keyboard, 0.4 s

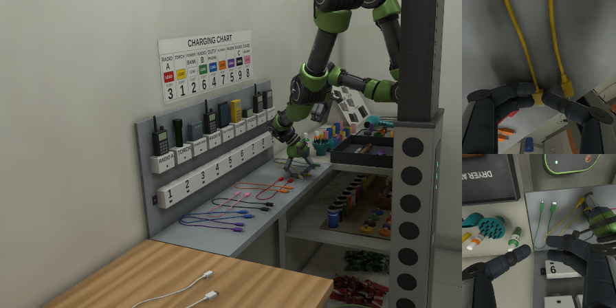R 349 446 2016, -21 97 11, -48 -1 -88, 21, tips 0 -20 130, 12 18 131, -12 18 131. L 244 646 1861, 3 98 -20, 100 -3 1, 8, tips 0 12 126, 12 -13 128, -12 -13 131. Base. Camera 646, -2 27 96, 100 6 0

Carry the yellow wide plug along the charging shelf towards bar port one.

L> a10 r41 s1 e6 x8
